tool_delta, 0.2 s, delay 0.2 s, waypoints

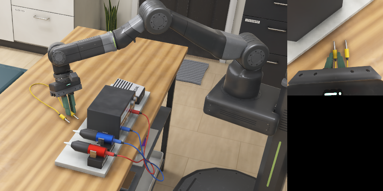R -201 946 1414, 23 94 -25, -74 0 -67, 12. Base. Camera 962, 4 52 85, 100 -8 0

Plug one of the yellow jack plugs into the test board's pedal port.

R514498453500500500488 B500500500
